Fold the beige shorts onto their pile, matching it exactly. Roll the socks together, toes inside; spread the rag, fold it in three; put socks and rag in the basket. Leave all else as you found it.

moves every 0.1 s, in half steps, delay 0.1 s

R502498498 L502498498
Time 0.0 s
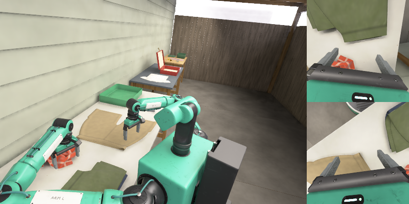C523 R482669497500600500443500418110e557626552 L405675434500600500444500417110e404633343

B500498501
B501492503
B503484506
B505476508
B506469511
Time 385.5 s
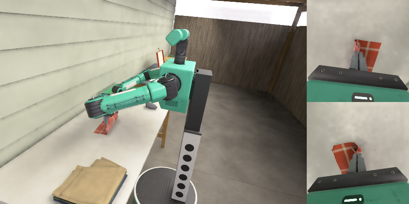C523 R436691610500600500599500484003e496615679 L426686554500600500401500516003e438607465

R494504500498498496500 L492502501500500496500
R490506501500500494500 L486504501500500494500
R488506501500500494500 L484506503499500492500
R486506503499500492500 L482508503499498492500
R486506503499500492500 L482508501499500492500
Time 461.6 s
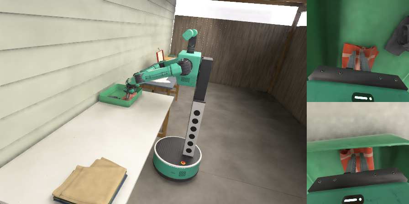C523 R454706782486599503597514480012e540618823 L442706729486599503403486520012e483616648

hold
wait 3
L500498500
hold
hold
hold
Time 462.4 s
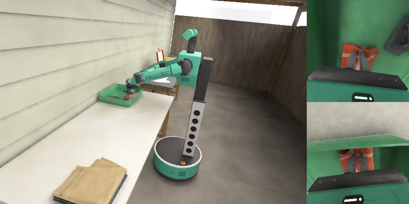C523 R454706782486599503597514480012e540618823 L442706729486599503403486520012e483616648

R502500498
L502500498
R502502498 L502502498
R502502500 L502502498
R502502500 L500502498
R500502500
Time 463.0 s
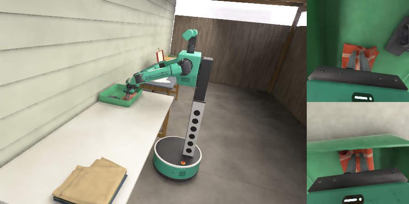C523 R455707782486599503597514480012e540618822 L442706729486599503403486520012e483616648

hold
R502500498 L502502498
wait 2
R500500498500500500510 L502502498500500500510
R496500500 L498502500500500502500
R494500500502500500510 L494502500500500502510
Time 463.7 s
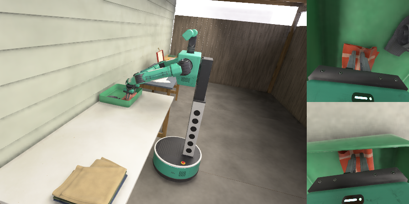C523 R454707782486599503597514480021e539618822 L442706729486599503403486520022e483616649

R492500501502500498500 L490500501
R490502501500500494509 L490502501500500496510
R488502501497500492500 L490502501500500494500
R490502501498500494509 L490502501500500494509
R490500503500500496500 L488500501500500496500
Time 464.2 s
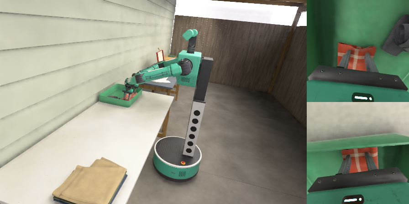C523 R451706783491600502597510480049e536618818 L439706730489599502403488520050e484617651

R492500501500500498509 L492502501500500496510
R490500501500500498500 L492500501500500496500
R492502501500500498510 L490500501500500498509
R490500501500500498500 L488500501500500498500
R492500501 L490500501
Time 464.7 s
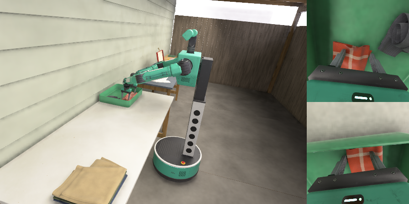C523 R449707783494600502598506480068e534619815 L436706730493600502402492520070e485617655

R494500500
R498500500 L500500500
hold
hold
R502492498 L502492498
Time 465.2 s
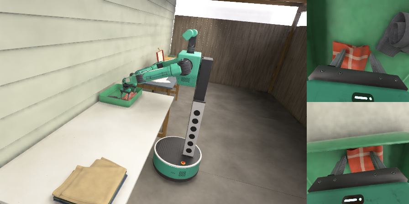C523 R448707784494600501598506480068e533619814 L435706731493600501402493520070e485617656

R502484498 L502486498
R500474498 L500476500
R500466496 L502470500
R502460494500500500500 L504464498
R503460492500500498500 L502464496500500498500
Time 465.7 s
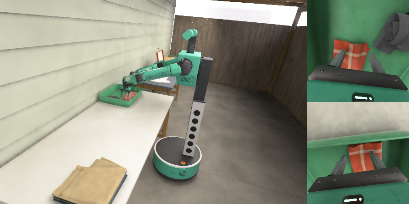C523 R447700783494600501598506480068e533616817 L435700731493600502402493520070e483615654

R503460490500500496500 L502464496500500496500
R501460490500500496500 L502464498500500494500
R501462488500500496500 L504466496500500494500
R505464486500500496500 L504468496500500496500
R505468486500500496500 L504472496500500496500
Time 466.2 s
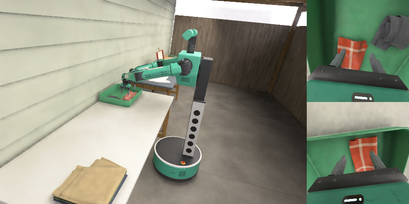C523 R448691780497600501598503480068e532612818 L435692730497600501402497520070e482611652

R503470488 L502474496498500496500
R503476490498500498500 L502480496498500496500
R503482494 L502486496
R502490496500500498500 L502492496
hold
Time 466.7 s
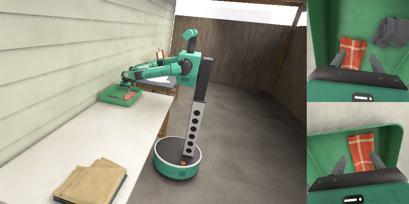C523 R448686779499600500598501480068e532610818 L435688730499600500402499521070e481609652

hold
hold
R508490497500500500506 L496496496500500500493
R512480495500500500512e498488504 L487496491502500502486
R516470495 L479494486502502506500e496492500
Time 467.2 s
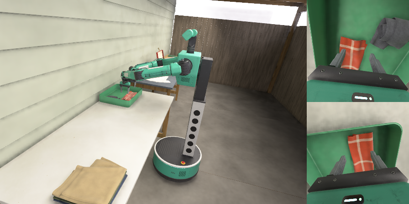C523 R449684778500600500598500480080e532609819 L434687729499600501402499520056e481609651

R517466493500500500507 L474494482500502506493
R521462492 L470492480501502508500
R526458494500502500506 L466494479503502508493
R532454493 L460494475503504510500
R536454493500500500506 L458494471503504510493
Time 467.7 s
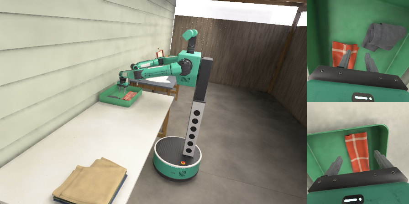C523 R454674777499600500598501479093e535605824 L425686724492600502403492523042e480607649

R542458497 L453492466503504510500
R546462498500500500507 L451492464503502510492
R550464498e522484526 L451492464503502510500
R552464502500500498504e524480528 L453496460503500510496
R554468504 L455500460503500510500
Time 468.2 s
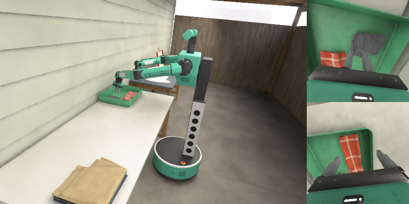C523 R466664777499600500598501479110e542600832 L412685715484599505404484525023e479606644

R556474503 L459508461503500510500
R552476504 L465516471503500510500
R548478504 L472524476501500508500
R545482504 L482530481500500506500
R540484503 L489532487
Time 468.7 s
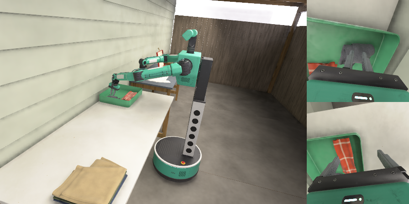C523 R479659778500600500598501479110e550598839 L403690708478597506406477524023e480609643

R534486501 L493530491
R526488502 L496524494
R516494501 L500512496
hold
hold
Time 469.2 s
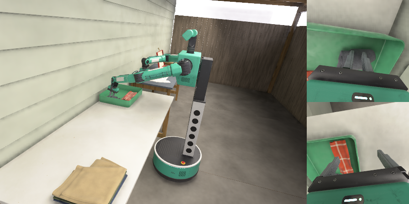C523 R484657779500600500598500479110e554597842 L401696707477597506406476524023e481613646

hold
L502500500
L502504502
L504506506
L504506506
L506506505
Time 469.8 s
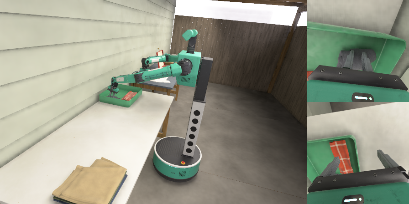C523 R484657779500600500598500479110e554597842 L401697708477597506406476524023e482613648

L507506507
L507504511
L507502513
L507498515
L507496517
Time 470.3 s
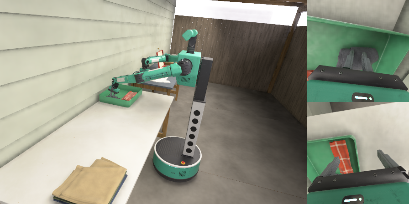C523 R484657779500600500598500479110e554597842 L402699711477597506406476524023e483615652

L510494519e504496530
L510494521e504494530
L508492521
L510496521
L510496521
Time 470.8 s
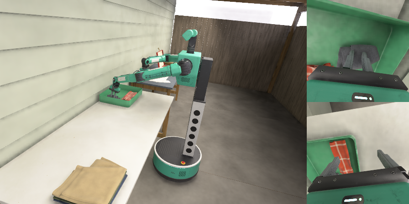C523 R484657779500600500598500479110e554597842 L404698717477597506406476524023e483613657

L510498519
L510498519
L510498519
L509498517
L509500517
